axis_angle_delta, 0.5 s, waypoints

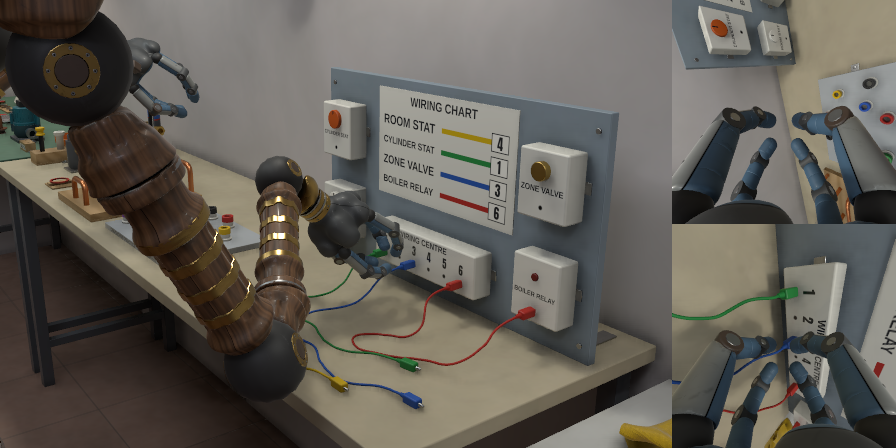R 726 45 103, 77 -6 -64, 39 -75 54, 34, tips 0 -28 179, 26 -1 177, -1 25 177, -27 1 179. L 564 553 349, 72 -23 -65, -65 -53 -54, 38, tips 0 29 179, 29 0 179, 0 -28 179, -29 0 179. Base. Camera -176 -1100 632, 54 78 -30, 82 -57 -1

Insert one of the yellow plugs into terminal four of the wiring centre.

right position: -11.6 9.9 2.6; rotation: -0.02 0.01 1.00 33.8; gripper: 3.7; thumb: 0.0 0.0 0.0; index: 0.2 0.1 0.2; middle: 0.1 0.3 0.1; ring: -0.1 -0.1 0.0
left position: 0.0 0.0 0.0; gripper: 3.8; thumb: 0.0 0.0 -0.1; index: 0.0 0.0 0.0; middle: 0.0 0.0 0.0; ring: 0.0 0.0 0.0
base: 0.0 0.0 0.0
